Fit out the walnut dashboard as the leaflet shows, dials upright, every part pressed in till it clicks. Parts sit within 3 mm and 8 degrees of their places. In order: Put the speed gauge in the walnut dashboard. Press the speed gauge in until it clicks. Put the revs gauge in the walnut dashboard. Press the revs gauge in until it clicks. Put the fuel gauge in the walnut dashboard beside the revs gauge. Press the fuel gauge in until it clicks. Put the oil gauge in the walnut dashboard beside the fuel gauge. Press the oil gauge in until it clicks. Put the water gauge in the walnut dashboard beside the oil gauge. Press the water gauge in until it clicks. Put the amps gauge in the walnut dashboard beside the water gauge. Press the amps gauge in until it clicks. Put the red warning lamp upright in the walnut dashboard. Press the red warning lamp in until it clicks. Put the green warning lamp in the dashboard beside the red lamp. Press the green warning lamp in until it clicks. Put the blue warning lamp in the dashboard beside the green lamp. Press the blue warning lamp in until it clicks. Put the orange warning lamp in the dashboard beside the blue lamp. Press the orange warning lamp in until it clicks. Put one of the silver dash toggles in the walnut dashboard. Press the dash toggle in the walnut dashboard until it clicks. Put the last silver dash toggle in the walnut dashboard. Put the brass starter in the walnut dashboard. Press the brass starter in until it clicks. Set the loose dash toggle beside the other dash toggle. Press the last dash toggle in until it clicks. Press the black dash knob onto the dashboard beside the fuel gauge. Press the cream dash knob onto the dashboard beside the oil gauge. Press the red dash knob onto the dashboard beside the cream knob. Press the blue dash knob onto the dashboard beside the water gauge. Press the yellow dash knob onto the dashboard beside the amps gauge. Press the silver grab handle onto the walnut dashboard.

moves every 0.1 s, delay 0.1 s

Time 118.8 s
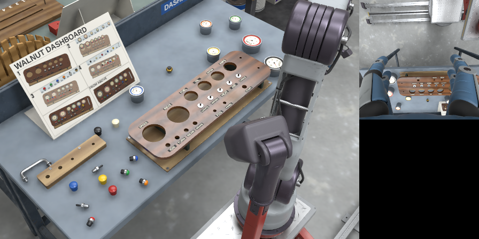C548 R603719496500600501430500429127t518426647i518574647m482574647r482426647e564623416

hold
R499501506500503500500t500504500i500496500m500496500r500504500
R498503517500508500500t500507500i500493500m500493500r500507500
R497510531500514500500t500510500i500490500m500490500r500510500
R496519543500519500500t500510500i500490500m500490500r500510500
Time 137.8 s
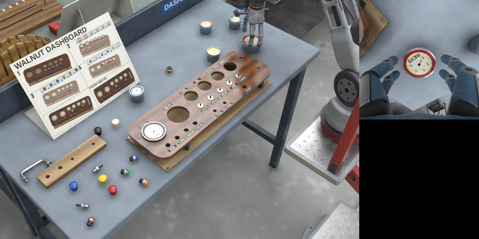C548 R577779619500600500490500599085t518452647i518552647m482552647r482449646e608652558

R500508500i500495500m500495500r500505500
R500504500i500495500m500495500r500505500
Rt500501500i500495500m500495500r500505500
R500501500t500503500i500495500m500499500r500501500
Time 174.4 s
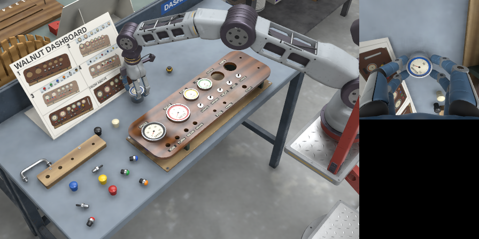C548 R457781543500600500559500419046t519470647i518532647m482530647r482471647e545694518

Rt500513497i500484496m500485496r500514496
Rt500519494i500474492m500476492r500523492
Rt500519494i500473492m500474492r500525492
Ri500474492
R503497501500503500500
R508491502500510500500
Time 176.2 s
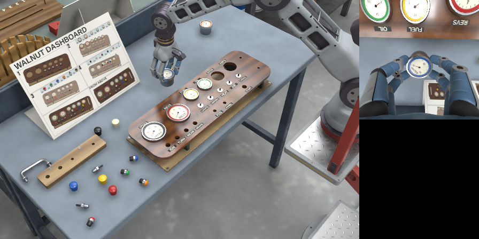C548 R490764549500600500423500436042t519472646i518530646m482529646r482472646e569656519

R529489505500538500500
R529490506500538500500
R528491506500538500500
R529491506500538499500
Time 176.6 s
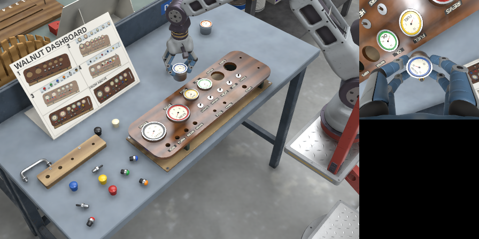C548 R502759551500600500401500488042t519472646i518530646m482529646r482472646e579648519

R528491505500538499500
R528492505500539500500
R529494505500539500500
R529495505500538499500
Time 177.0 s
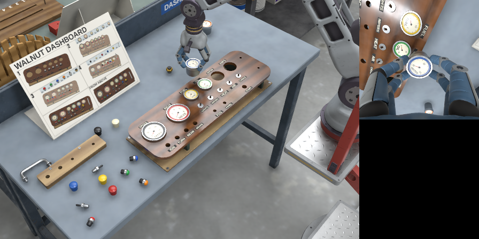C548 R515756553500600500411500545042t519472646i518530646m482529646r482472646e587642519

R529497506501538499500
R528499505501538500500
R528503505500537500500
R527507505500536499500
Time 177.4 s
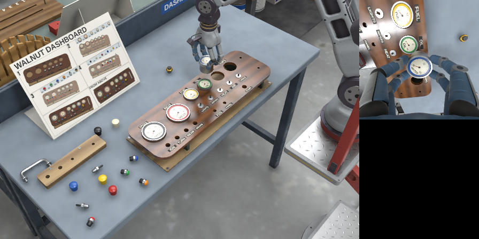C548 R527755555500600500449500586042t519472646i518530646m482529646r482472646e595637518

R521512504500529499500
R514516502500519500500
R507514501500510500500
R503507501
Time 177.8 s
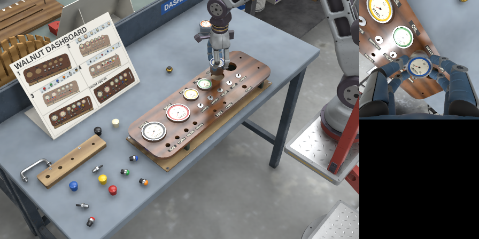C548 R536761557500600500485501599042t519472646i518530646m482529646r482472646e596637520

hold
R500500500
hold
Rt499518494i501474492m501475492r501523493
Ri501474492m501475492r501523493
Ri501474491m501475492r501523492
Ri501474492m501475492r501523492
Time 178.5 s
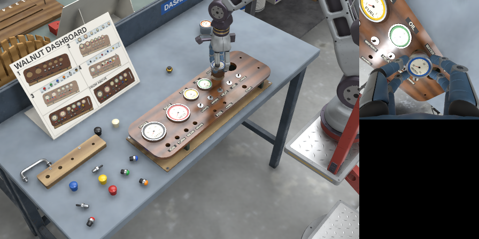C548 R536762557500600500486501599042t519472646i518530646m482529646r482472646e596638520

Ri501474492m501475492r501523492
Ri501474492m501475492r501523492
R500502500501500501500i501474492m501475492r501523493
R501505500501500503500i501474492m501475492r501523493
R501506500i501474492m501475492r501523492
R501505500i501474492m501475492r501523492
R500504500i501474492m501475492r501523493
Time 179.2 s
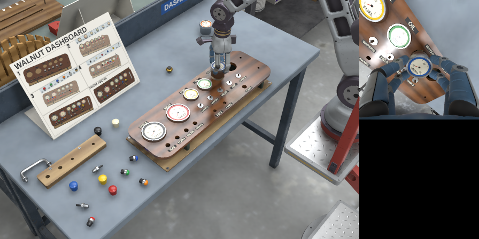C548 R536765557498600500486499599042t519472646i518530646m482529646r482472646e596638521

R500504500i501474492m501475492r501523493
R500506500i501474492m501475492r501523493
R500510500i502474492m502475492r502523492
R500513500i502474492m502475492r502523492
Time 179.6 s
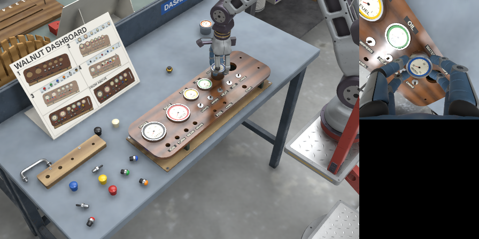C548 R536767557498600500486499599042t519472646i518530646m482529646r482472646e594639522

R500513500i502474491m502475492r502523492
R500510500500499501500i502474492m502475492r502523493
R500507500i502474492m502475492r502523493
R501503500500500500500i502474492m502475492r502523493
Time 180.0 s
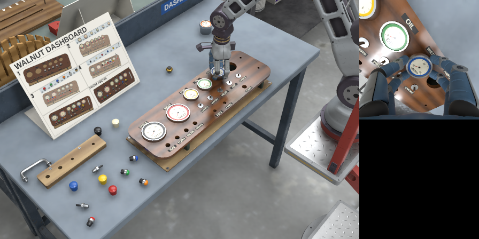C548 R536772557497600500485499599042t519472646i518530646m482529646r482472646e592641523

R500501500i502474492m502475492r502523492
Ri502474492m502475492r502523492
Ri502474492m502475492r502523493
Ri502474492m502475492r502523493
Rt499509498i501487497m501487497r501512497
R500499500t500501500i500499500m500499500r500501500
R500498500t500499500i500501500m500501500r500499500
R500497500
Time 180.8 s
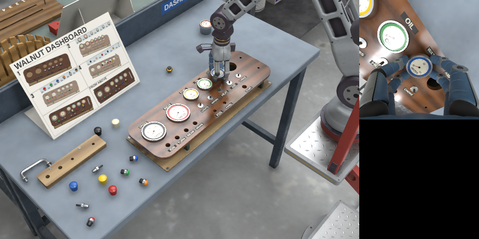C548 R536773557497600500485499599045t519471647i518531647m482530646r482471646e592641523

Rt500499500i500500499m500500499
Ri500501500m500501500r500499500
Rt500495500i500504500m500504500r500496500
Rt500495499i500504500m500505500r500494500
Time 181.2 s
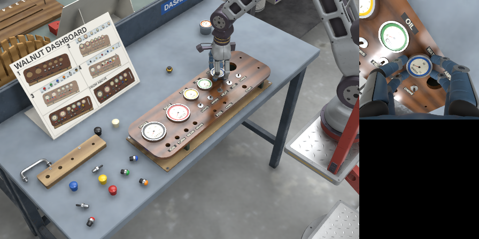C548 R536772557497600500485499599048t519469647i518533646m482531646r482470646e592640523

Rt499496500i500502500m500503500r500496500
R500499500t499504500i500497500m500498500r500503500
R499496500500500498500t499508500i500493500m500493500r500508500
R498494500500500497500t500511500i500490500m500490500r500511500
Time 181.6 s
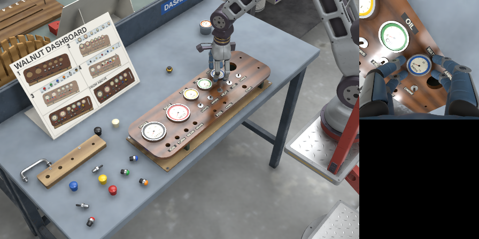C548 R536772557498600500485499599051t518467647i518534646m482534646r482467646e592640523

R498495500t500511500i500489500m500489500r500511500
R499496500t500505500i500495500m500496500r500505500
Rt500504500i500495500m500496500r500504500
R500500500r500503499
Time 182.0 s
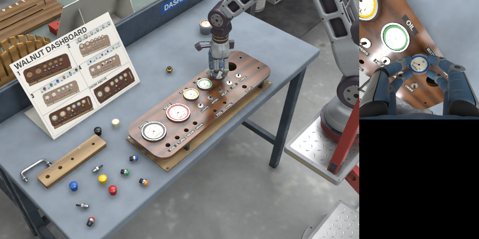C548 R535770557500600500485500599031t518478647i518524646m482524646r482478646e592640522

R500502500t500508498i500489497m500489497r500511497
R500502500t500501500i500498500m500498500r500501500
Rt500499500m500500501
R500502500
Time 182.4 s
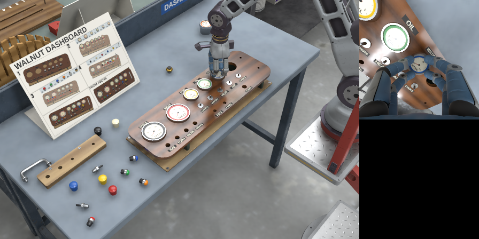C548 R535770557500600500485500599020t518482646i518518645m482518645r482483645e592640522

R500503500
R500504500
R500506500
R500508500t500499501
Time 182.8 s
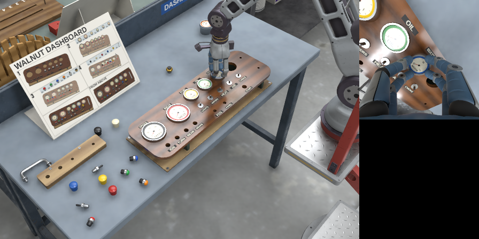C548 R535771557500600501485499599024t518480646i518520646m482520646r482480646e591641523

R500510500i500501501r500499501
R500511500
Ri500502501
hold
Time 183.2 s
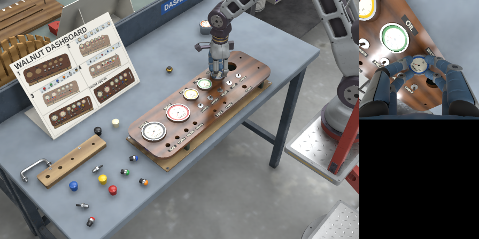C548 R535771557500600500485500599024t518480646i518519646m482520646r482480646e591641523

Rt501499501m500501501
hold
R500508502t501496501i500506502m500504502r500496502
R499500512t501491501i500510502m500509502r500491502
R498493526t501487500i500516501m500515501r500486501
R497491543500501500500t500488500i500514500m500515500r500485500
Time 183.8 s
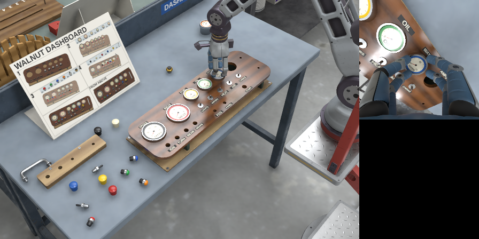C548 R535770563500600500485500599041t519472647i518528648m482527648r482472648e591642525

R496493555t499491500i500510499m500511499r500489499
R495498563501501500500t499492500i500508499m500508499r500492499
R495499564501501500500r500497499
R495500565i500503500
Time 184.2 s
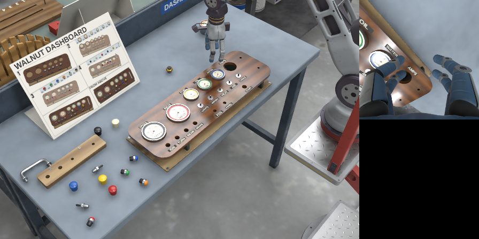C548 R533768589500600500487500599063t518461647i518539647m482539647r482460647e589649538

R494501565500501500500t500499500
R494503564
R495504564501501500500
R495505564
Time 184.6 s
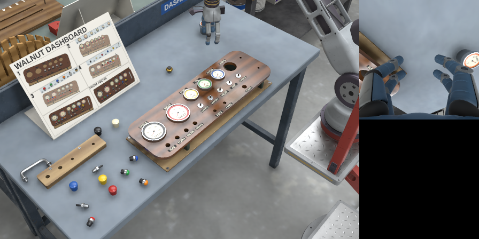C548 R531768617500600500488501599065t518460647i518541647m482540647r482460647e586663554

R494507564501501501500
R495508562
R496509557501501500500
R496510542
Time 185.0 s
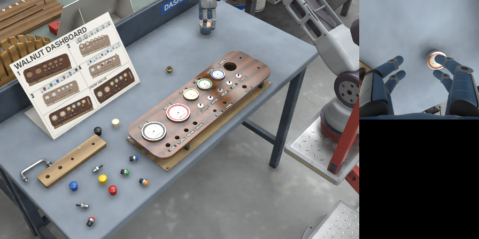C548 R529771643500600500489500599065t518460647i518541647m482540647r482460647e583686570

R497510526
R498505512
R499502505
hold
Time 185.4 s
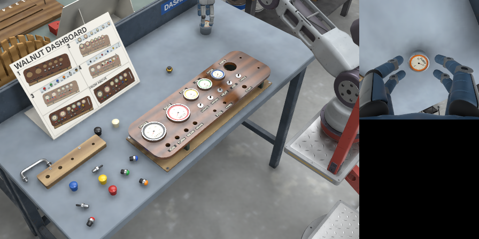C548 R529774650500600500489500599065t518460647i518541647m482540647r482460647e582697574

hold
hold
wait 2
R502508499t500502500i500498500m500498500r500502500
R503515498t500505500i500495500m500495500r500505500
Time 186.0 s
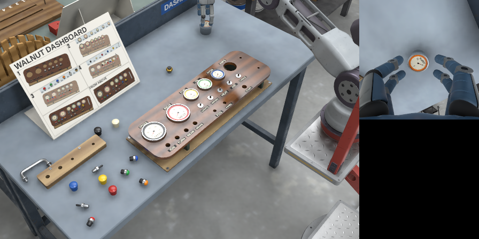C548 R529774650500600501489499599065t518460647i518540647m482540647r482460647e583696574

R502516498t500505500
R501513499t500505500i500495500m500495500r500505500
R500509500t500505500i500495500m500495500r500505500
R500504501t500505500i500495500m500495500r500505500
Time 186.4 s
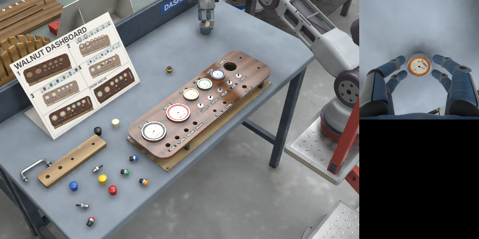C548 R529781650500600500490500599054t518466647i518535647m482535647r482465647e582697575

R500502500t500506500i500495500m500495500r500505500
Rt500506500i500495500m500495500r500501500
Rt500501500i500495500m500500499
Ri500498500m500500499r500499500
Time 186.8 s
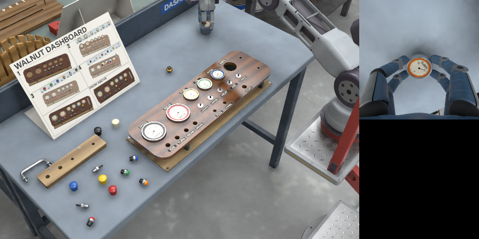C548 R529782650500600500490500599044t518470647i518530647m482532646r482468647e582697575

Rt500508498i500491498m500490498r500511498
R500501500t500516496i500482495m500480496r500520495
Rt500520493i500474491m500473492r500527491
Rt500519494r500525492
R501497497500497500500t500518494
R502492492499491500500
R504486484499482500500
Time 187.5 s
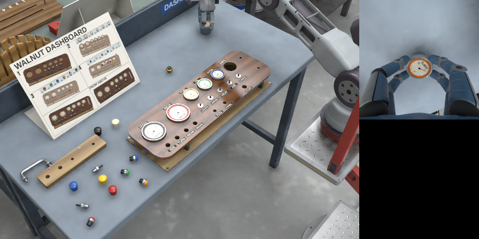C548 R530781649500600500486500599039t519473646i518528646m482530646r482471646e583695574

R506484477500473500500
R507483472500467501500
R507485469500464500500
R508486468500463500500
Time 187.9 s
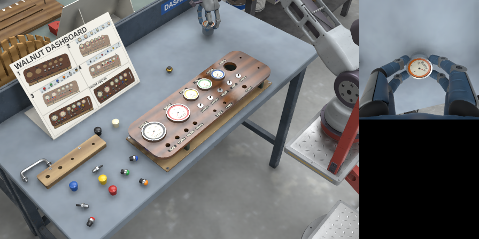C548 R532775639499600500447499585039t519473646i518528646m482530646r482471646e586677566

R508487468499463500500
R509488469499463500500
R508488468499462499500
R508488468499463499500
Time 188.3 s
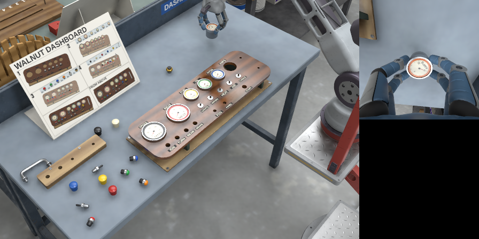C548 R536770625499600500410499543039t519473646i518528646m482530646r482471646e589664557

R508489469499463500500
R508490469500463500500
R508490469500463500500
R508490469499463500500
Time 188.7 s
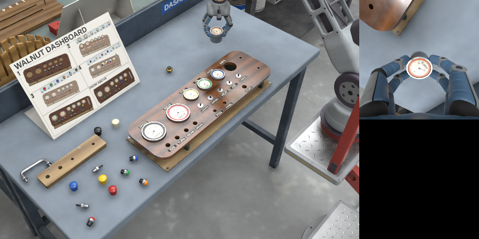C548 R539765611500600501401500488039t519473646i518528646m482530646r482471646e593653548

R508491469499463500500
R508492468499463500500
R508492468500463500500
R508493469500463499500
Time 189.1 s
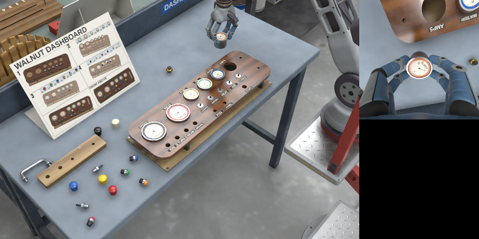C548 R543762597499600500422499437039t519473646i518528646m482530646r482471646e597645539

R508494469500463499500
R509495469499463500500
R508495468499462500500
R508498469499463500500
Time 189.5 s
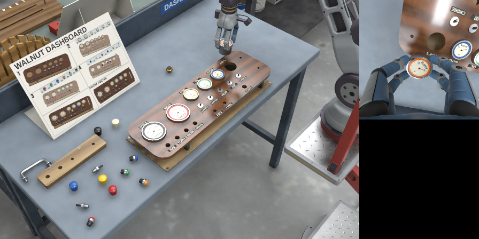C548 R546759583499600500468500405039t519473646i518528646m482530646r482471646e601639531

R508501471500466500500
R506506476500472500500
R504509484499480500500
R502509492499489500500
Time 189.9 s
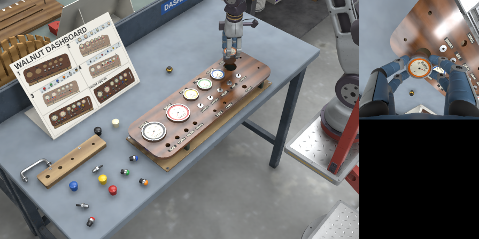C548 R549761572500600500514500401039t519473646i518528646m482530646r482471646e603636526

R501505497
hold
hold
Ri501475491m501474492r501524492
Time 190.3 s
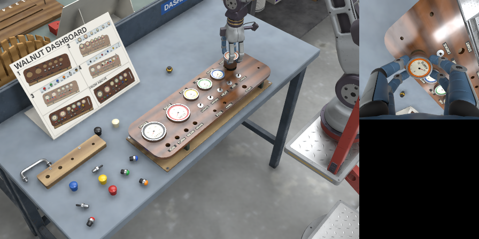C548 R549763571500600500520500402039t519473646i518528646m482530646r482471646e602636526

Ri501475491m501474492r501524492
Ri501475491m501474492r501524492
Ri501475491m501474492r501524492
Ri501475491m501474492r501524492
Ri501475491m501474492r501524492
Ri501475491m502475492r502524492
R500501500500499500500t499517494i502475491m502475492r502524492
R501504501i502475491m502474492r502524492
R501506501500499501500i502475491m502474492r502524492
R500505501i502475491m502474492r502524492
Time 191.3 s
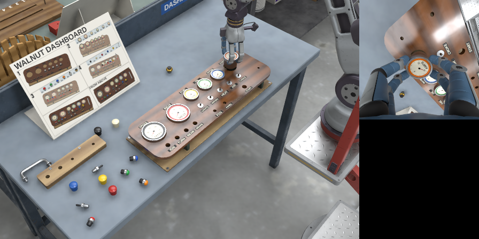C548 R549764571499600500521500402039t519473646i518528646m482530646r482471646e602637527

R500504500i502475491m502474492r502524492
R500504500i502475491m502474492r502524492
R500506500i502475491m502475492r502524492
R500510500i502475491m502474492r502524492
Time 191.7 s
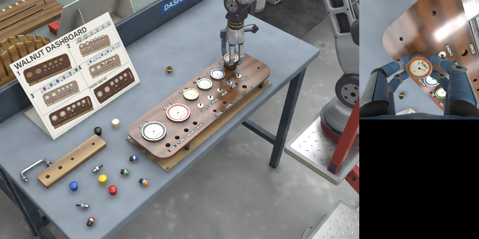C548 R549766571499600500522500402039t519473646i518528646m482530646r482471646e601638527

R500512500i502475491m502474492r502524492
R500513500i502475491m502474492r502524492
R500511500i502475491m502474492r502524492
R500506500i502475491m502474492r502524492
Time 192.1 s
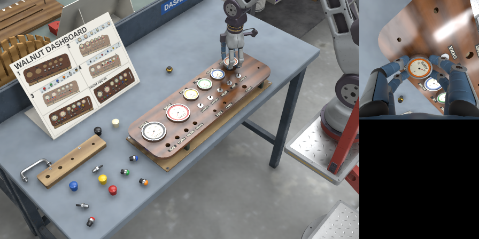C548 R549772571499600500522500402039t519473646i518528646m482530646r482471646e598640530

R500502500i502475491m502474492r502524492
R500501500i502475491m502474492r502524492
Ri502475491m502474492r502524492
Ri502475491m502474492r502524492
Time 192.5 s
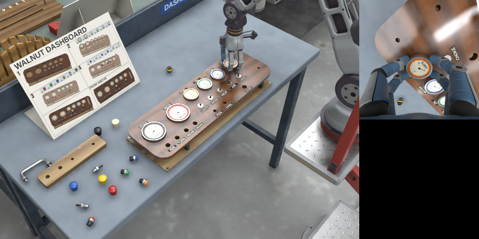C548 R549773571499600500522500402040t519473646i518528646m482530646r482471646e598640530

Ri502475491m502474492r502524492
Rt500509498i501487497m501487497r501513497
R500499500t500501500i500499500m500499500r500501500
R500498500t500499500i500501500m500501500r500499500
R500498500
R500498500t500499500i500500499m500500499r500499500
Ri500501500m500501500
